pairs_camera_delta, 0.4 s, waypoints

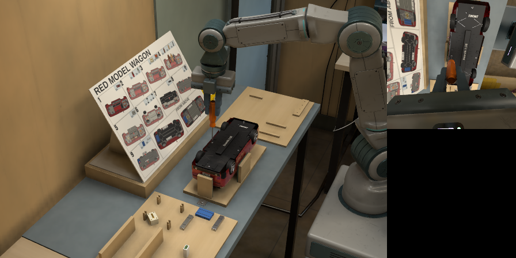R 53 -53 1432, 0 82 57, 95 17 -25, 17. Camera 983, -2 -82 -57

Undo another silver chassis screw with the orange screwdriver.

position x=+2 y=+2 z=+1 rotation rx=-0.3 ry=-47.0 rz=-32.5 grip=-17
